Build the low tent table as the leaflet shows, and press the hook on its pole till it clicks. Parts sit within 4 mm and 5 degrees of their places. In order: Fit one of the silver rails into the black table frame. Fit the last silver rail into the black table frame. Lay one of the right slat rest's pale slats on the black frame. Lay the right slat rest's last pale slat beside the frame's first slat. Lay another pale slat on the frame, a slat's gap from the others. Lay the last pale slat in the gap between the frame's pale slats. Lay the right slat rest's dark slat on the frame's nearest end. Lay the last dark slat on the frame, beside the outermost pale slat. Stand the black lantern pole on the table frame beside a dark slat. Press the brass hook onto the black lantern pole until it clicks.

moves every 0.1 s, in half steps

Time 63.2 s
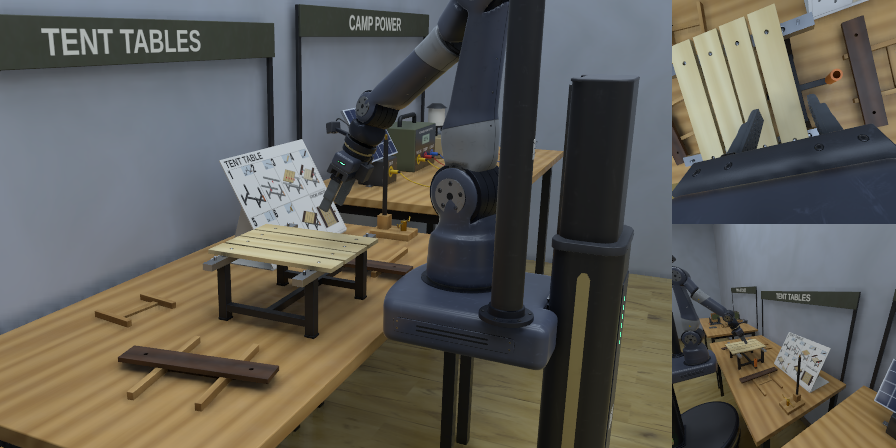C515 R498587626459589519543501590066e563478569

R556532595
R554544589
R552552586500500497500
R549560585
R546568580
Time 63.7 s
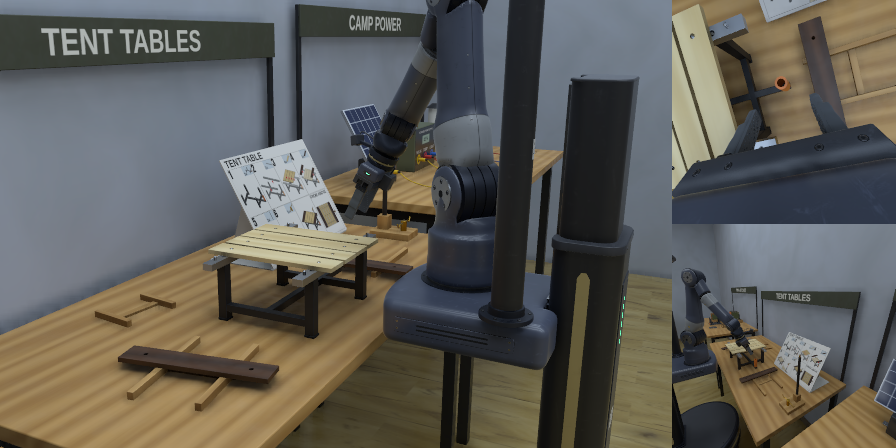C515 R512599650460590519543500590068e554480590

R541576574
R535580569500500497500
R524578557
R512568541
R505540521
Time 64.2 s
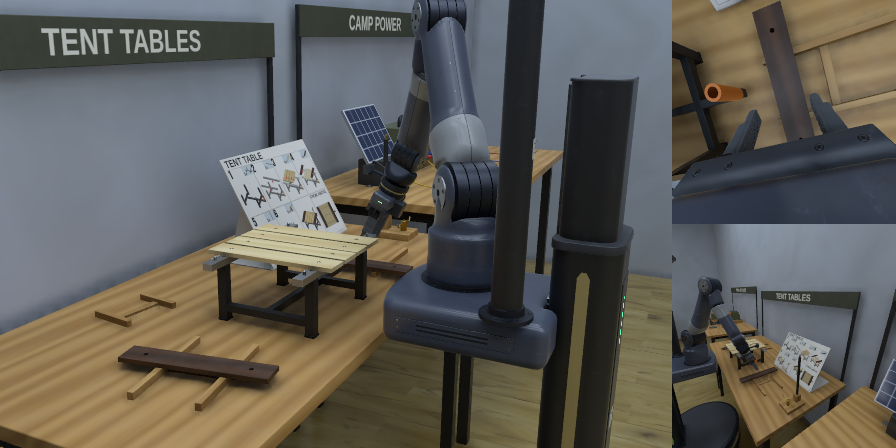C515 R520619667461590518543500590068e551492618

R502514506
R502500499500500500500
hold
hold
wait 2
R499500498
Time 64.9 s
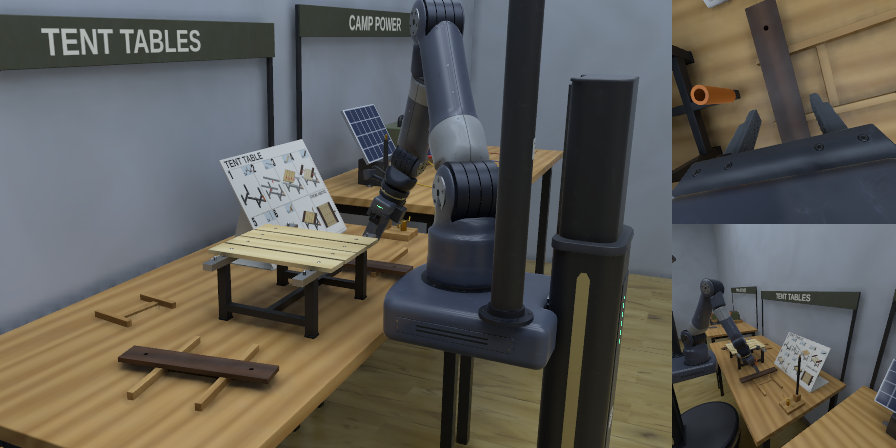C515 R520621668462590518543500590068e551493620

R498498497
hold
hold
hold
R487526507501500502500
R475552513
